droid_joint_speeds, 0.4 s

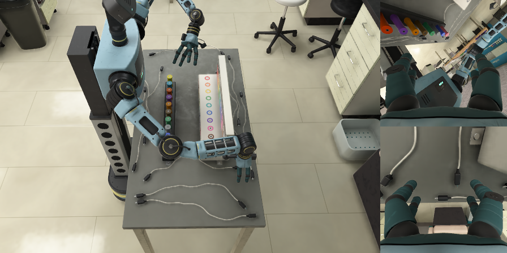R joints 54 42 -51 61 -120 86 101, 574 -372 66, 4 0 -100, 1 100 0, 98, tips 19 -57 131, 19 57 131, -19 57 131, -19 -57 131. L joints -39 120 37 128 -13 50 -43, 316 68 315, -27 -79 -55, 53 -60 60, 112, tips 19 66 131, 19 -66 131, -19 -66 131, -19 66 131. Torso joints 733. Base. Camera 334 -1013 1306, 0 58 -82, 100 -1 0

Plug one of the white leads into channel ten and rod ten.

[-0.13, 0.07, -0.01, 0.12, 0.01, -0.08, -0.01, 0.12, 0.000, 0.000, 0.000, 0.000, 0.000, 0.000, 0.000, 0.000, 0.000, 0.000, 0.000, 0.000, 0.00, 0.00, 0.00, 0.00, 0.00, 0.00, 0.00, 0.00, 0.000, 0.000, 0.000, 0.000, 0.000, 0.000, 0.000, 0.000, 0.000, 0.000, 0.000, 0.000, 0.000, 0.000, 0.000, 0.000]
